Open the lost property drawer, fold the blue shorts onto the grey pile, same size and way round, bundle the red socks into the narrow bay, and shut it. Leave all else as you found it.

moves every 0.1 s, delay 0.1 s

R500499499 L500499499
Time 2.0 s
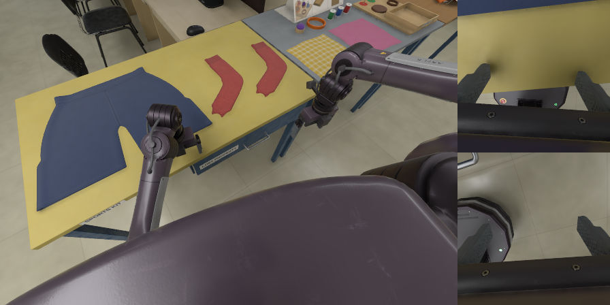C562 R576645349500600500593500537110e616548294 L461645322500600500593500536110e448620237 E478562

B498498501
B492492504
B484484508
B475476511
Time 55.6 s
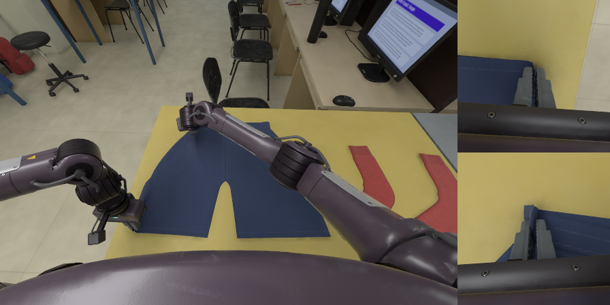C556 R464646386486580558597501522005e539585298 L430646281499598482400500505004e373554257 E500555

R506491499499501502500 L508482499497500502500e504491516
R507490498499501503500e501499502 L509481498497500502500e506483518
R507490499499501503500e507497503 L509480498497500502500e507479518
R507490499499501503500 L510479499496500501500e507478517
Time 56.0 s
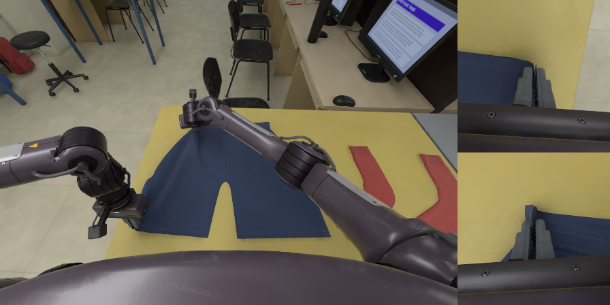C556 R466642386484580557598505521005e543585299 L433638280496597478400497505004e376547263 E500555

R507489499499501503500 L511478499496500501500e511479518
R507488499499501503500 L513478499496500502500e512480520
R509488499499501503500 L515478499496500502500e513478520
R510488499499501503500 L517477499497500503500e516474521
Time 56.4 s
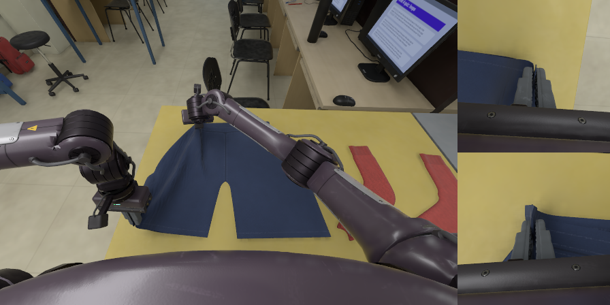C556 R469637386481581556598510519005e547586300 L438628281494596472400495505004e380538271 E500555

R511488499498502504500 L519476499497500503500e521469521
R512488499498502504500 L522476500497500503500e525466521
R512487499498502504500 L523476500497500503500e528465518
R512487499498502505500 L525477499497499503500e531464515
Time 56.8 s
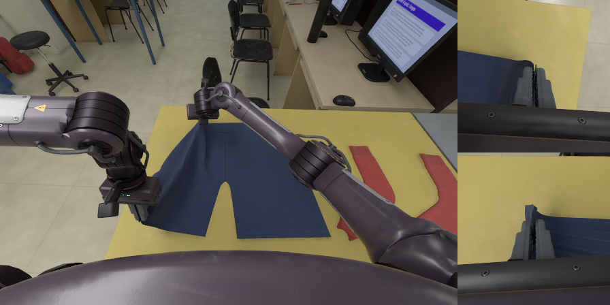C556 R474632386478581554597516516005e551587299 L447617281489594468401490505004e391523279 E500555

R513488499497502505500 L526478499497499503500e531471514
R514489499497502504500 L528478499497500503500e528480514
R514489499498502504500 L529479499497500502500e529481511
R514490499498502505500 L529481500498500502500e531478508
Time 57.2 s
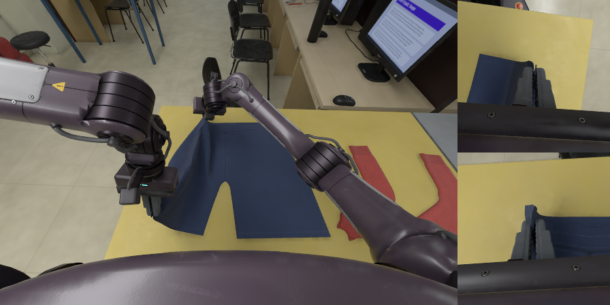C556 R479627385474581552596523512005e555588299 L459608281485592464401486505004e404511285 E500555

R515490499498501505500 L529482500500499503500e531482508
R514491498498501505500 L529483499500499503500e529488510
R514492499498502505500 L528484499500500503500
R514493499498502505500 L527485499500500503500
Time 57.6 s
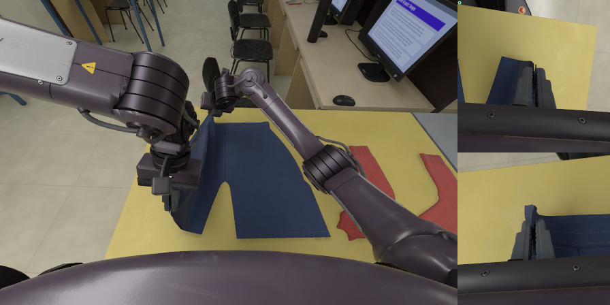C556 R485624385469581550595531509005e559590298 L471601281481591464402482505004e417505288 E500555

R514493499498501505500 L526486499500500503500
R513494499499501504500 L525487499500500503500e529488500
R511494499499502504500 L523488499500500502500e529484495
R511494499499502504500 L522489499500500502500e526488497
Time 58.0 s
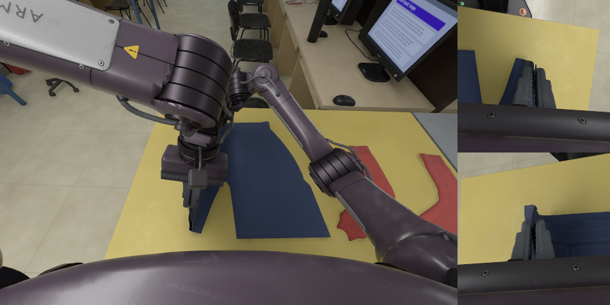C556 R490622385464580549593537506005e563592296 L482595281477590464403477505004e429499288 E500555

R510495499499501503500 L519491499500500502500e522494500
R506498499499500502500 L511495499
hold
hold
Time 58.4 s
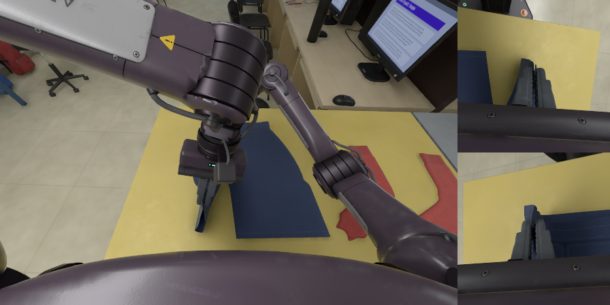C556 R493620385462579548591541505005e564592296 L487592281476590464403476505004e434498288 E500555

hold
hold
hold
R499499499
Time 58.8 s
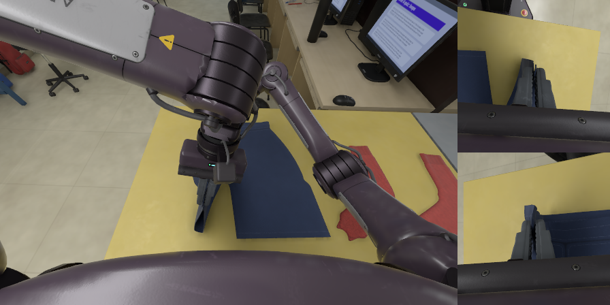C556 R493620385462579548591540505005e564592296 L487592281476590464403476505004e434498288 E500555

L499500498
hold
hold
hold
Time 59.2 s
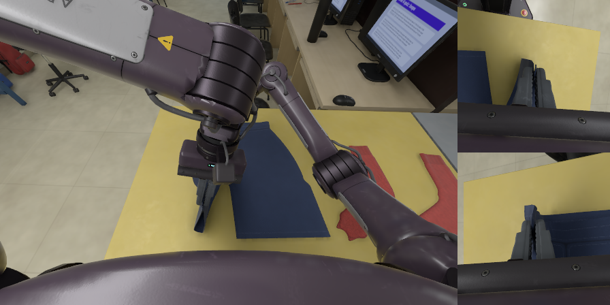C556 R493620386462579548591540505005e564592296 L487592281476590464403476505004e434498288 E500555

R500499499
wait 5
R506500499499501502500 L505499499501500499500
R511502499499501504500 L511499499
R515503499499501505500 L514499499501500498500
R516503499499502506500 L515500500501500497500
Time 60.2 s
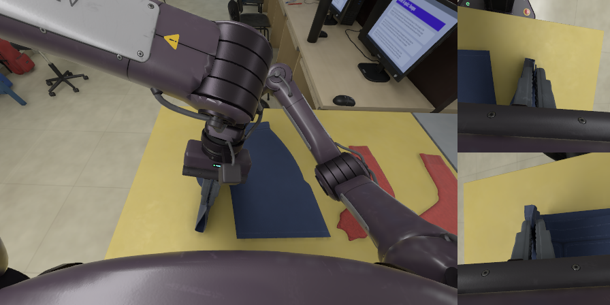C556 R497621386459578547589545504005e567594294 L491592281478591465403478505004e436499289 E500555

R516504499498502506500 L516500500501500497500
R516505499498502506500 L517500500501500497500
R517506499498502506500 L518501500501500496500
R518507500499502507500 L518502500501501496500
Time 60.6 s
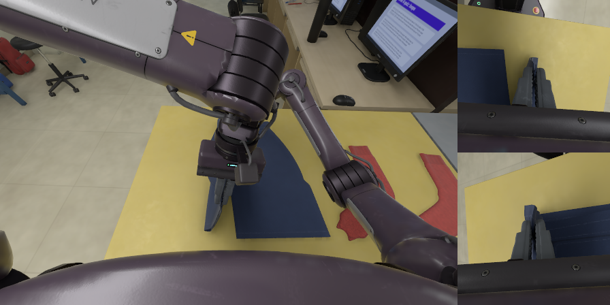C556 R504624386453575547585553499005e572597291 L498593282482592466402483505004e439500291 E500555

R518509499499501507500 L519503501502500495500
R517511499499501507500 L520504501503500494500
R516512499498502508500 L520505501503500493500
R516513499498502508500 L520506501503500493500
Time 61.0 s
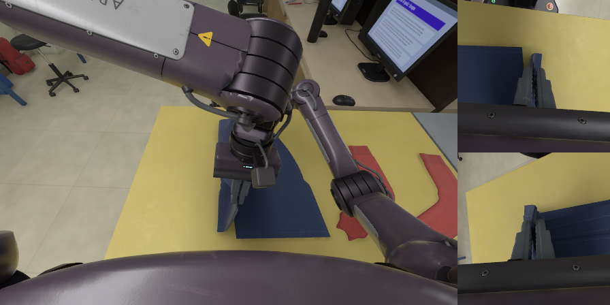C556 R512629386446570546578562496005e576600286 L507595283490595470401491504004e441503293 E500555

R515513499499501507500 L519507501502500493500
R514513499499501507500 L519508502502500494500
R512513499499501506500 L518509502503500494500e506505504
R510513499500501505500 L517509502503500494500
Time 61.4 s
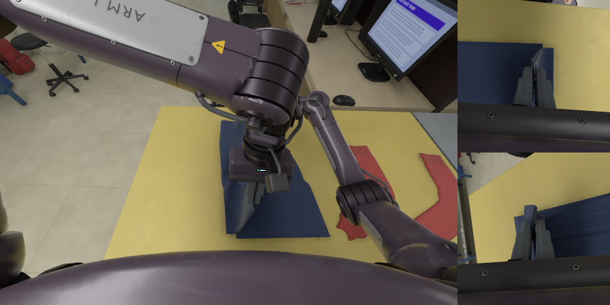C556 R518635386440565546571570494005e579603282 L516599284499596473400500505004e444506295 E500555

R509511499500501504500 L515509502503500494500
R508511498499501503500 L514509502502500494500
R507509499499501503500 L512509502502500494500
R506508499500500504500 L511509502502500495500
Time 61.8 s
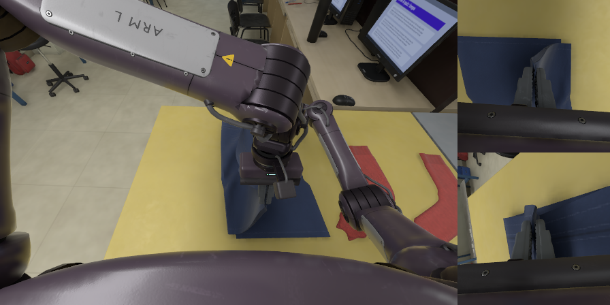C556 R522641386437562546567574493005e580604280 L523603285507597476400508505004e445509298 E500555

R505508499500500503500 L510508501502500496500
R504507499500500503500 L509506501502500496500
L505504500
R500500498
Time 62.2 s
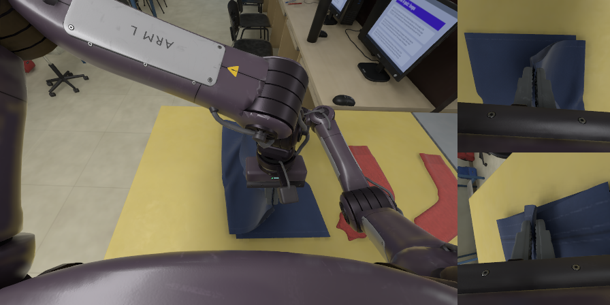C556 R525644386434559546564577493005e580605280 L527606286512597479401513505004e447511299 E500555

L499499499
L499499499500500499500
R499499499
L499499499
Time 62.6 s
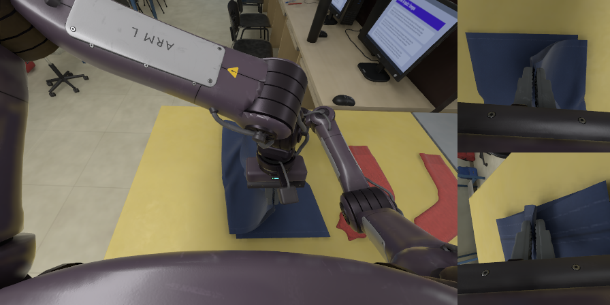C556 R525644385434559546564577493005e581605280 L527606286512597479401514505004e446511299 E500555

hold
R498499499
L498499499
hold
hold
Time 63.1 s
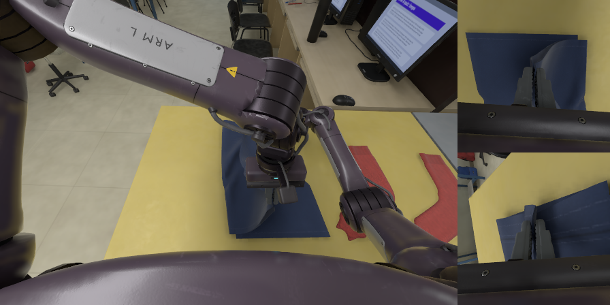C556 R524644386434559546564577493005e580605280 L527606286512597479401514505004e446511299 E500555

L499499499
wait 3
R499497499500500500511
R499495499500500500528
R499493499
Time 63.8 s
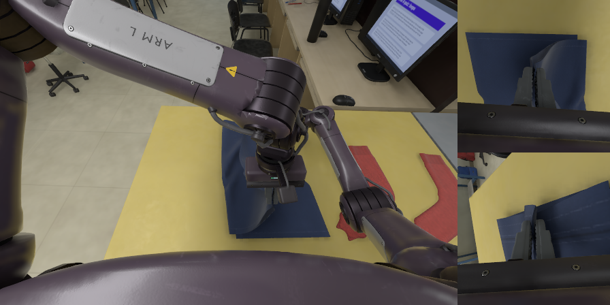C556 R524643386434560546564577493005e581605280 L527606286512597479401514505004e446511299 E500555

R499493499
hold
hold
hold
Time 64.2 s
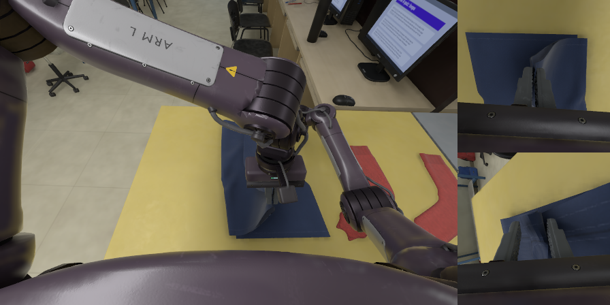C556 R524642386434559546564577493033e581604280 L527606286512597479401514505004e446511299 E500555

R500499499
R506499498
R513498498
R516498498
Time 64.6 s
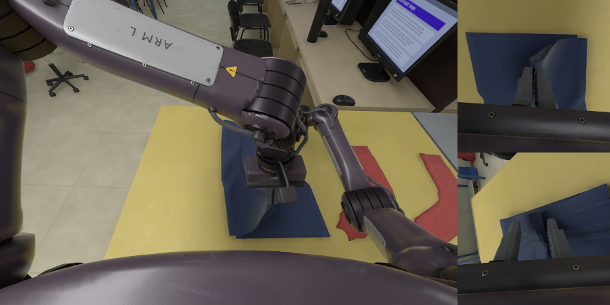C556 R527641385434559546564577493033e582604280 L527606286512597479401514505004e446511299 E500555

R517498498
R516498498
R516498498
R516498498
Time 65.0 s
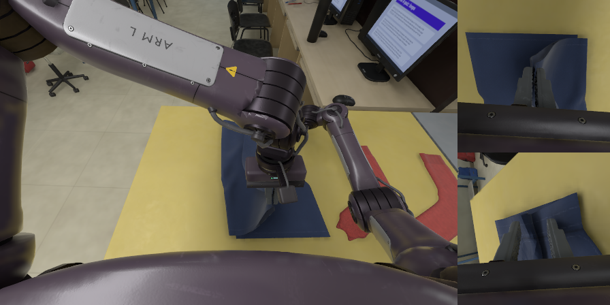C556 R535641385434559546564577493033e585603279 L527606286512597479401514505004e446511299 E500555

R516497498
R517496497
R518495495500500499503
R522493492500499496503
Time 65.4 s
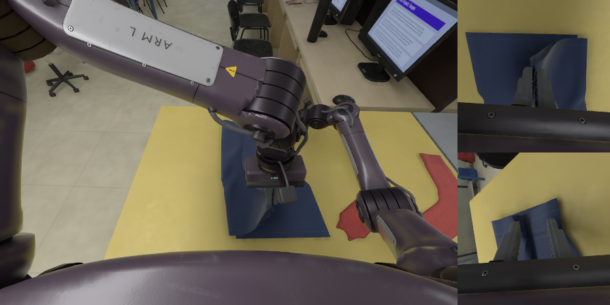C556 R543640384434560546564576493033e589601278 L527606286512597479401514505004e446511299 E500555

R525491488499499492504
R528488486499499491500
R529487484499498491506
R529487484499498491500e524484495
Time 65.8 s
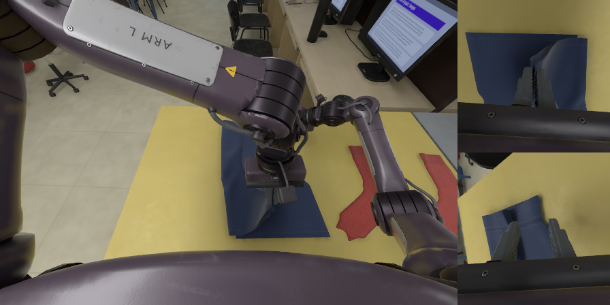C556 R555635379441568544573568493039e597598275 L527606286512597479401514505004e446511299 E500555

R529487485499498491500e529478494
R529487485500498491500e528476493
R529486484500498491505e526474493
R529486482499498491500e525473492
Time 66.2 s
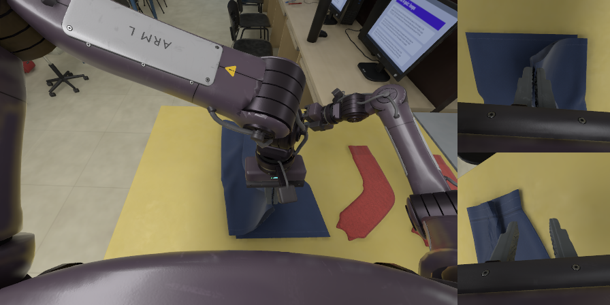C556 R569630372450576542582557495044e609588271 L526606286512597479401514505004e445511299 E500555

R529487481499498491500e524472490
R528488478498498491500e522472488
R527488476497499491503e520471487
R526489473497499490500e518472486
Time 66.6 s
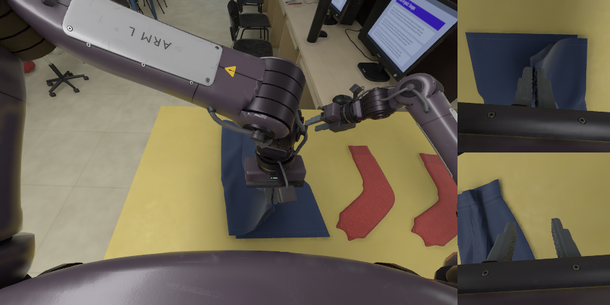C556 R582625363460584538589545495047e620575264 L526606286512597479401514505004e445511299 E500555

R526489471497499490500e516474483
R526488471497499491500e513478483
R526488471497499491504e511479483
R526489471497499491500e509480483
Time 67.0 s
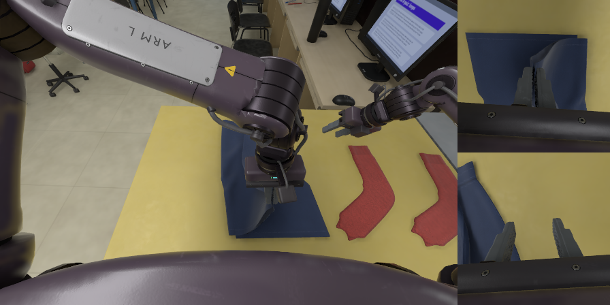C556 R594620351473590534595531495051e627564255 L526606286512597479401514505004e445511299 E500555

R525489471497499491500
R525489470497499491500
R526489471497499491504
R526488471496499491500
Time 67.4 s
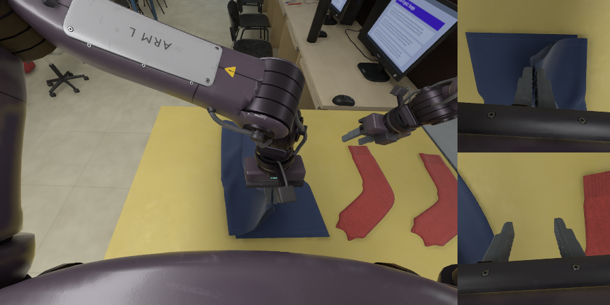C556 R605616338485594529598517495055e630556246 L526606286512597479401514505004e445511299 E500555

R524489473497500491500
R514493483498500494500
hold
hold
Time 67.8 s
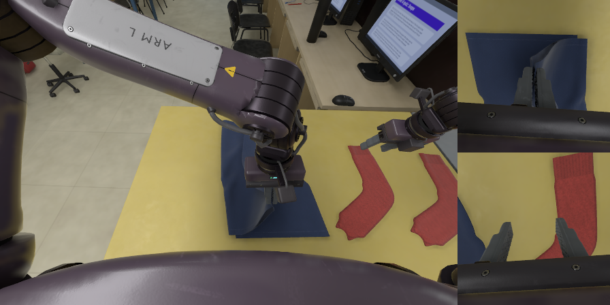C556 R612613331493596526600508495055e631551241 L526606287512597479401514505004e445512300 E500555

R499500500
hold
hold
hold
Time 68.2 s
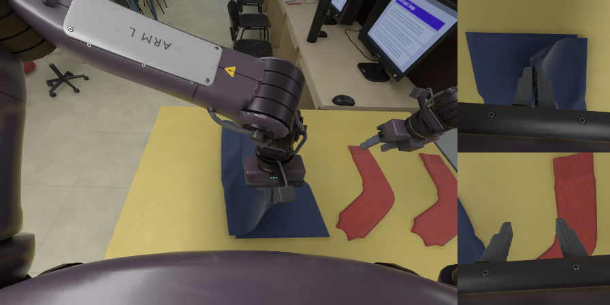C556 R612613331493596526600509495055e631551241 L526606287512597479401514505004e445511299 E500555

R500499498
R500499498
hold
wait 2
L498499499 B500500498
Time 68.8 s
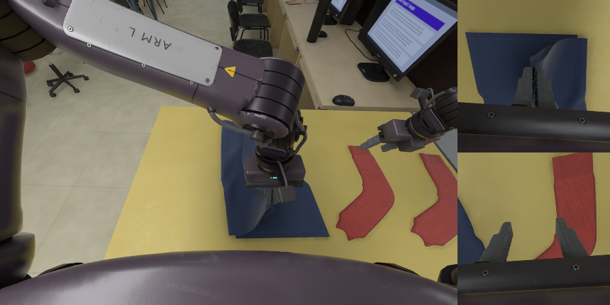C556 R613613331493596526600509495055e631551241 L526606287512597479401514505004e445511300 E500555

L496499500500499500500 B500500496
L495499500501498500500 B500500494
L495500500501498500500 B499499492
L494499501500498500500 B499499490
